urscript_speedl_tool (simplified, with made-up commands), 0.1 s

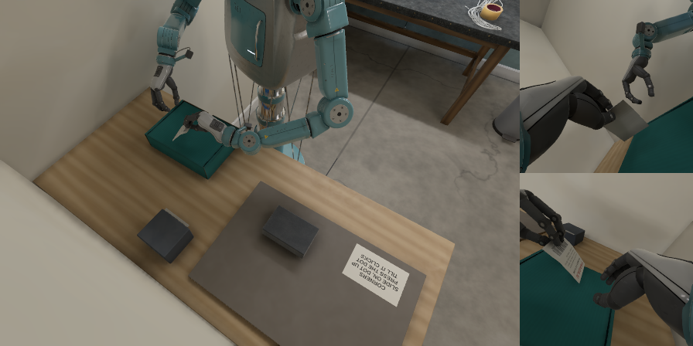R -329 764 762, 22 93 -31, -61 -12 -78, 29, tips 15 25 124, 21 69 125, 4 69 125. L -240 746 651, -79 53 31, 50 85 -16, 0, tips 15 -41 123, 21 -53 124, 4 -54 124. Base. Camera 922, -1 85 52, 100 1 0

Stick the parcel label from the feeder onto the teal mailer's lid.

right: speedl(in_tool([0.016, 0.026, 0.034, 0.14, 0.22, -0.20]), a=5)
right: rq_move(177)
right: set_thumb([0.000, 0.000, 0.000])
right: set_index([0.000, 0.000, 0.000])
right: set_middle([0.000, 0.000, 0.000])
left: speedl(in_tool([0.090, -0.017, 0.051, 0.10, 0.45, 0.34]), a=5)
left: rq_move(255)
left: set_thumb([0.000, 0.000, 0.000])
left: set_index([0.000, 0.000, 0.000])
left: set_middle([0.000, 0.000, 0.000])
set_base([0.000, 0.000, 0.00])
